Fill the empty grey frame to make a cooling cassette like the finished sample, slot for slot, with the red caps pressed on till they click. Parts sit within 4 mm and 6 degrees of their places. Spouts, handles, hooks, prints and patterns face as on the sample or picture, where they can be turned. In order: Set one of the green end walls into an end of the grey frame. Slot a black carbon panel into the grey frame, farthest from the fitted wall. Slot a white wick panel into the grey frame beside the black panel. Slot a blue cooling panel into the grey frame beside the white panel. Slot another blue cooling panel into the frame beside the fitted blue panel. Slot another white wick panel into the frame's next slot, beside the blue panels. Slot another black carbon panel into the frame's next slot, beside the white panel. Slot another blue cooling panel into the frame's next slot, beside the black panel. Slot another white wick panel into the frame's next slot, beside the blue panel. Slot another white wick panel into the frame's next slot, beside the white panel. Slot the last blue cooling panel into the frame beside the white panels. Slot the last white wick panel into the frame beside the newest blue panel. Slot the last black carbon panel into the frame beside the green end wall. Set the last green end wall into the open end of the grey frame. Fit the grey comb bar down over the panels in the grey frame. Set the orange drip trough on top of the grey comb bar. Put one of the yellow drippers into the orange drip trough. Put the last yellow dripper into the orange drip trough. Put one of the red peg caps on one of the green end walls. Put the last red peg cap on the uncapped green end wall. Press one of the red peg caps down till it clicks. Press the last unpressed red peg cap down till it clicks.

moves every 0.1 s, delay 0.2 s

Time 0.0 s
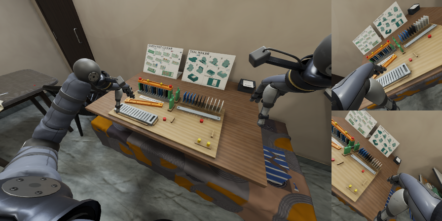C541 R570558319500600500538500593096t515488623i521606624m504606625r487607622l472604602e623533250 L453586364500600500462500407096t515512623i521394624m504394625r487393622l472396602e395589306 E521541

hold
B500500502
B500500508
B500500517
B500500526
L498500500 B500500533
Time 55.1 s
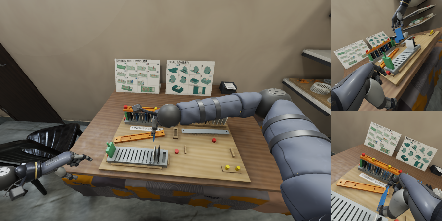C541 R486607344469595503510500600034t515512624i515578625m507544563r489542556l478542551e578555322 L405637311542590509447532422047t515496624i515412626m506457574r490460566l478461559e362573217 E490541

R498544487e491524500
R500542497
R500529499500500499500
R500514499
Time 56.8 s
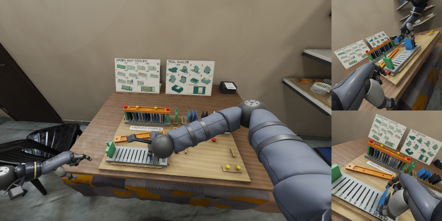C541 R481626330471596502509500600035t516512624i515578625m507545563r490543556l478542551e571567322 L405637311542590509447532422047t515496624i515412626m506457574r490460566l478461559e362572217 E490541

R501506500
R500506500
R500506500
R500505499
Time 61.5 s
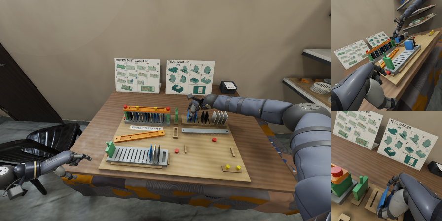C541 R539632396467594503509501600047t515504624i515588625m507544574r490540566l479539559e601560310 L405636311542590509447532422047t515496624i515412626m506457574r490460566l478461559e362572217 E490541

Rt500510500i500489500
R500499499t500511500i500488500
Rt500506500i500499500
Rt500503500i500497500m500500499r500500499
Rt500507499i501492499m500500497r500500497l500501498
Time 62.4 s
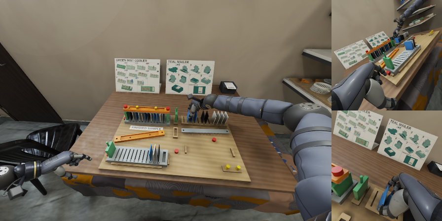C541 R539632395467594503510501600034t515512624i515579625m507544571r490540563l479539557e601560310 L405636311542590509447532422047t515496624i515412626m506457574r490460566l478461559e362572217 E490541

R500492500m500500497r500500497l500500498
R500484499m500500497l500500498
R499479490t501512499m500500497r500501497l500500498
R496479478
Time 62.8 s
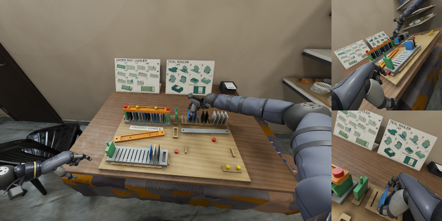C541 R539629395467594503510500600034t515513624i515579625m507544568r490540560l479540554e601560310 L405636311542590509447532422047t515496624i515412626m506457574r490460566l478461559e362572217 E490541

R489481466m500500497r500501498l500501498
R482485457e514492489
R472487457500500499500
R463488462m500501499r500501499l500501499
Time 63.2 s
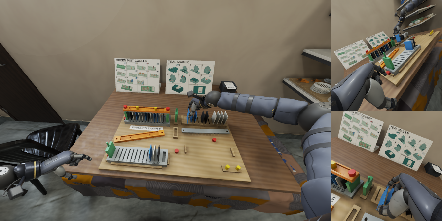C541 R536621385467594503510500600034t515513624i515579625m507544564r490541557l478541552e606557306 L405636311542590509447532422047t515496624i515412626m506457574r490460566l478461559e362572217 E490541

R456488468499500499500
R454489471e478497517
R453488473e474494519
R454488473e469494520
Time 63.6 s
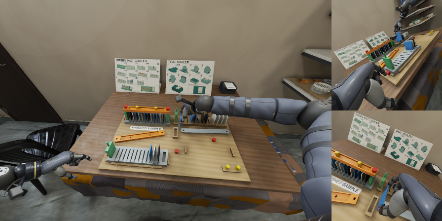C541 R520616369469595503510500599034t515513624i515579625m507545563r490542556l478542551e605555307 L405636311542590509447532422047t515496624i515412626m506457574r490460566l478461559e362572217 E490541

R454488473499499499500
R453488473
R453488472500500499500
R454488471e457495516
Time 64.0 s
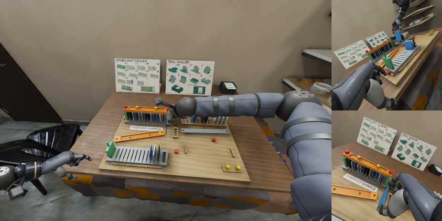C541 R500611358470595502510501600034t515513624i515579625m507545563r490542556l478542551e593553315 L405637311542590509447532422047t515496624i515412626m506457574r490460566l478461559e362572217 E490541

R460488467e460493513
R468488461499500499500e464492509 Le500499500
R479497458e470498506
R489510459e477506504
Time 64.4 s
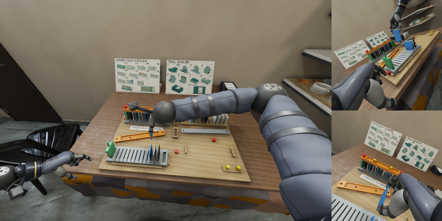C541 R483607347470595503510500600034t515513624i515579625m507545563r490542556l478542551e576552322 L405637311542590509447532422047t515496624i515412626m506457574r490460566l478461559e362572217 E490541

R496527471e485516502 Le500498500
R499542486500500499500e490524501
R500542496e495524500
R500530500e497517499
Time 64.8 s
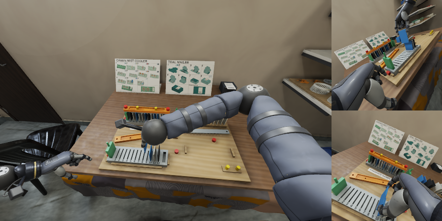C541 R477613330471596502510501599034t515513624i515579625m507545563r490542556l478542551e566554325 L405637311542590509447532422047t515496624i515412626m506457574r490460566l478461559e362572218 E490541

R500516500
hold
hold
R500500500
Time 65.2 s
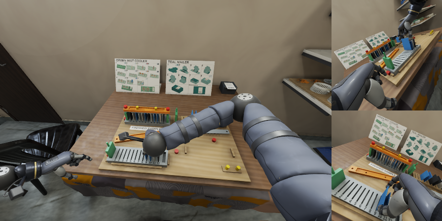C541 R476624330472596502510501599034t515513624i515579625m507545563r490542556l478542551e564561324 L405637311542590509447532422047t515496624i515412626m506457574r490460566l478461559e362572217 E490541

hold
R501502500
R501504500
R501506500
R500506500
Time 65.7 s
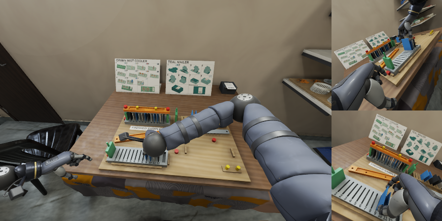C541 R477625330472596502510501599034t515513624i515579625m507545563r490542556l478542551e564562324 L405637311542590509447532422047t515496624i515412626m506457574r490460566l478461559e362572217 E490541

R500505500
R500505500
R501506500
R501506500
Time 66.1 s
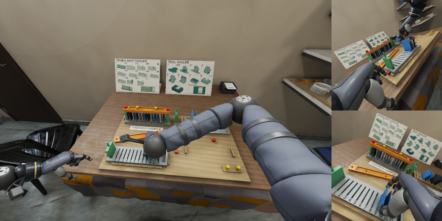C541 R477627330472596502510501599034t515513624i515579625m507545563r490542556l478542551e564563324 L405637311542590509447532422047t515496624i515412626m506457574r490460566l478461559e362572217 E490541

R500505500
R500505500500499501500
R500506500
R500506500500500500500
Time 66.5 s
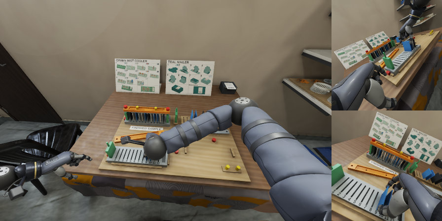C541 R477630330472596502510501600034t515513624i515579625m507545563r490542556l478542551e564565324 L405637311542590509447532422047t515496624i515412626m506457574r490460566l478461559e362572217 E490541

R500505500
hold
hold
Rt501511499i500489499r500501500
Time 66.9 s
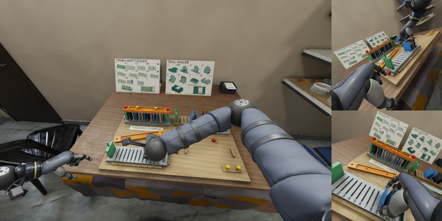C541 R477632330472596502510501600034t515513624i515579625m507545563r490542556l478542551e564567324 L405637311542590509447532422047t515496624i515412626m506457574r490460566l478461559e362572217 E490541

Rt500505500i500495500
Rt500499500i500501500r500499500
Rt500498500i501502500r500499500
Rt500497500i501503500
Rt500496500i500504500
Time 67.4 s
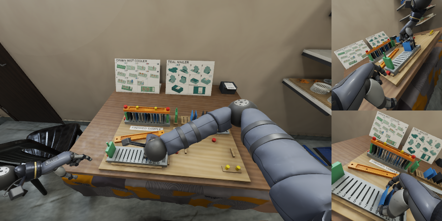C541 R477632330471596502510501600035t515512625i515580626m507545563r490543556l478542551e564567324 L405637311542590509447532422047t515496624i515412626m506457574r490460566l478461559e362572218 E490541

Rt500494500i500507500m500499504r500499502l500499501
Rm500498507r500499506l501498505
Ri500504500m500498508r500499506l500499504
Rt500499500m500500506l500500504
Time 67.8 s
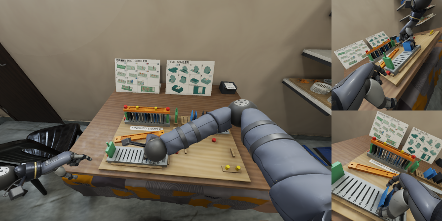C541 R477632330472596502510501600044t515506625i515586626m507544565r490541557l478541551e564567324 L405637311542590509447532422047t515496624i515412626m506457574r490460566l478461559e362572218 E490541

Rm500501505r500500502l500499504
R501493500r500500502l501499504
R501483500l501499503e502487502
R508475505r500500502e509481501
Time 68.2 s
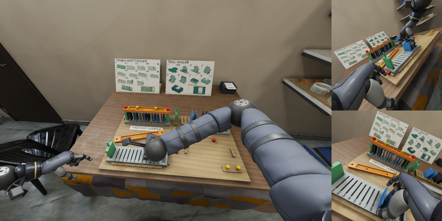C541 R477632330472596502510501600047t515504625i515588626m507544573r490541563l478540557e564567324 L405637311542590509447532422047t515496624i515412626m506457574r490460566l478461559e362572218 E490541

R518471511r500500502e524478499
R531478519500500501500e540481494
R543491525
R549499529
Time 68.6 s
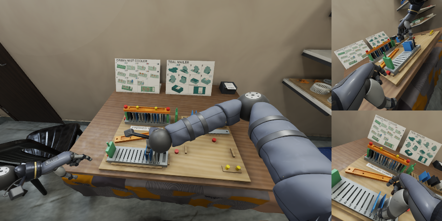C541 R480623332472596502510501600047t515504625i515588626m507544574r490541565l479539559e569560324 L405637311542590509447532422047t515496624i515412626m506457574r490460566l478461559e362572218 E490541

R549500530e552495479
R548500529e548491477
R548500529e544493475
R549500529500500501500e540495473
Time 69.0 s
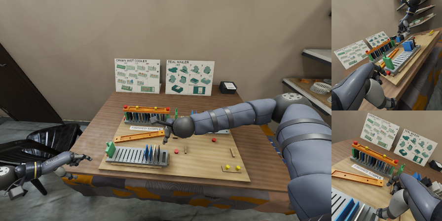C541 R502620345471596502509501600047t515504625i515588626m507544574r490541566l479539559e590556316 L405637311542590509447532422047t515496624i515412626m506457574r490460566l478461559e362572217 E490541

R549500530e536495473
R549500530e530495475
R549501529e525497477
R548500529501500501500e522498478
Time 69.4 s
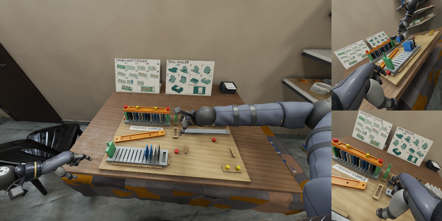C541 R520620356470595502509501600047t515504625i515588626m507544574r490541566l479539559e607554305 L405637311542590509447532422047t515496624i515412626m506457574r490460566l478461559e362572218 E490541

R548500529e519499481
R549500529e514498485
R549500529e510497488 Le500501500
R548500530e507496490
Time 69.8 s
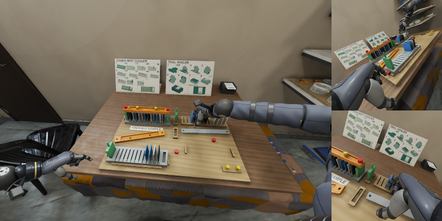C541 R544621370469595502509501600047t515504625i515589626m507544574r490541566l479539559e617553295 L405637311542590509447532422047t515496624i515412626m506457574r490460566l478461559e362572218 E490541

R548500530
R548500530
R548502529501501501500
R540511524
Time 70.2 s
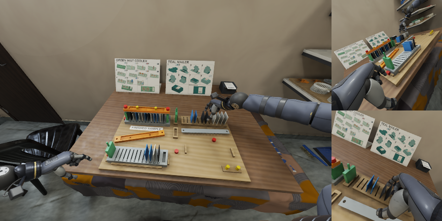C541 R565620382468595502509501600047t515504625i515589626m507544574r490541566l479539559e620551291 L405637311542590509447532422047t515496624i515412626m506457574r490460566l478461559e362572217 E490541

R528523517
R515528509
R505525503
R500515500e496502505
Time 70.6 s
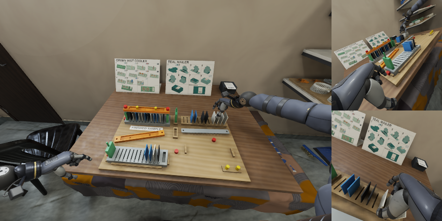C541 R580627391467594503510500599047t515504625i515589626m507544574r490541566l479539559e619554293 L405636311542590509447532422047t515496624i515412626m506457574r490460566l478461559e362572217 E490541

R500506499
R500500500500500500500
hold
hold
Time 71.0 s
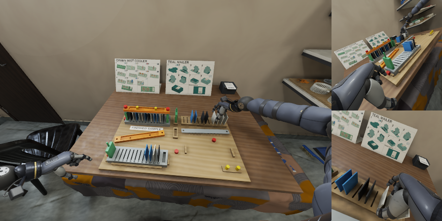C541 R581633391468595503510500600047t515504625i515589626m507544574r490541566l479539559e617556295 L405637311542590509447532422047t515496624i515412626m506457574r490460566l478461559e362572217 E490541

R501499500t500501500i500499500
Rt500509500i500491500
R501499500t500511500i500489500
Rt500510500i500490500
Rt500502500i500498500
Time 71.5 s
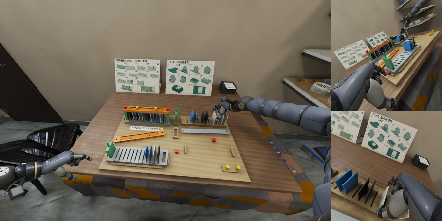C541 R581632391467595503510500600043t515507625i515586626m507544574r490541566l479539559e617556295 L405637311542590509447532422047t515496624i515412626m506457574r490460566l478461559e362572217 E490541

Rt500505499i500494499m500500498r500500498l500500498
Rt501510499i501490499m500500497r500500497
Rm500500497l501500497
R500498500t500513499i501488499m500500497r500500497
R501490500m500500497r499500497l501501497
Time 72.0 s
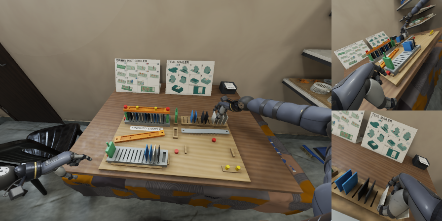C541 R581632391467595503510500600034t515512624i515579625m507544572r491541564l479539558e617556295 L405637311542590509447532422047t515496624i515412626m506457574r490460566l478461559e362572217 E490541

R500482498m500500497
R498479487m500500497r500500497l500500498
R493481474m500500497l500500498
R485485462m500500497r500501497l500500498
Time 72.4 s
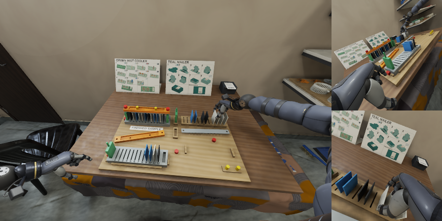C541 R581630391467595503510500600033t515513624i515579626m507544569r490540561l479540555e618555293 L405637311542590509447532422047t515496624i515412626m506457574r490460566l478461559e362572217 E490541

R475488457
R462490464500500499500m500500497l500501499
R453491473
R447492481t502512498m500501498r500501499l500501499e491497514
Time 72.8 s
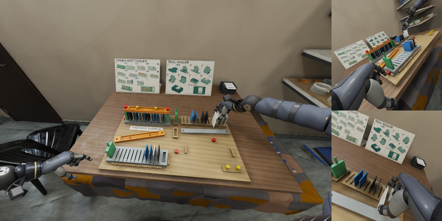C541 R575622377468595504510500599033t515513624i515579626m507544565r490541558l479540552e625553283 L405637311542590509447532422047t515496624i515412626m506457574r490460566l478461559e362572218 E490541

R445492484e487495521
R445491485e484495524
R446491485499499500500t500512499i501487498r499501499l500501499e480497527
R447491485e476497529
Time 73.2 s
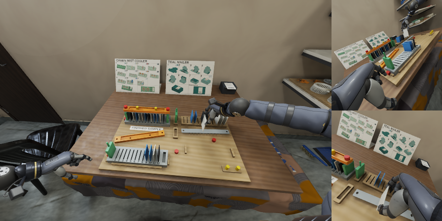C541 R554618368469595504510499599034t516513624i515579626m507545562r490542557l478541551e623552287 L405637311542590509447532422047t515496624i515412626m506457574r490460566l478461559e362572217 E490541

R446491485e473496530
R446491485500500499500e470495531
R446491484e466498531
R446492484e462497530
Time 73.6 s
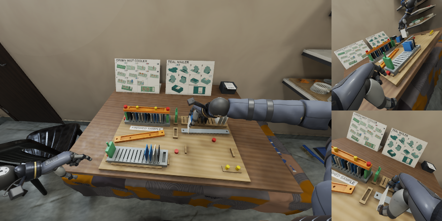C541 R530614362469595503509500600034t515512624i515578625m507545562r489543556l478542551e613550299 L405637311542590509447532422047t515496624i515412626m506457574r490460566l478461559e362572217 E490541

R446492485e458496529
R446491485e454495527
R447491485e451495524
R447491485e448496521
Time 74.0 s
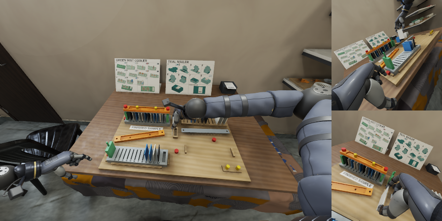C541 R507610355470595503510500600034t515512624i515578625m507545562r489543556l478542551e597548313 L405636311542590509447532422047t515496624i515412626m506457574r490460566l478461559e362572217 E490541

R447490483500500499500e448494517
R453491476
R461492467
R475499460
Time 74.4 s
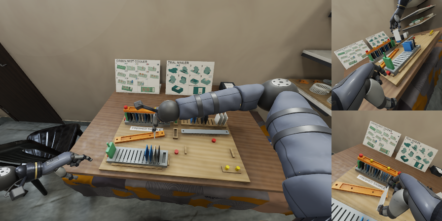C541 R484607349470595503510500600034t515512624i515578625m507545562r489543556l478542551e576546322 L405637311542590509447532422047t515496624i515412626m506457574r490460566l478461559e362573217 E490541

R488513459e474506503
R496531472500500500500e484514503
R499545487
R500542497499500499500
